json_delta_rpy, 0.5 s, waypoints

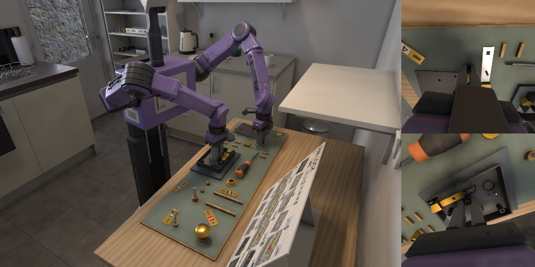R 410 -16 42, 0 0 -100, -6 -100 0, 17. L 475 228 26, 0 0 -100, 0 -100 0, 9. Base. Camera 983 -720 679, -59 63 -50, 74 67 -3

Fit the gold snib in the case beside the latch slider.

{"right": {"position": {"x": 34.6, "y": -45.3, "z": 36.4}, "rotation": {"roll": 0.0, "pitch": -0.1, "yaw": -4.4}, "grip": 0.48}, "left": {"position": {"x": -1.1, "y": -22.1, "z": 28.9}, "rotation": {"roll": 0.0, "pitch": 0.0, "yaw": -7.0}, "grip": 0.00}, "base": {"forward": 0.1, "left": 0.0, "turn_left": 0.0}}
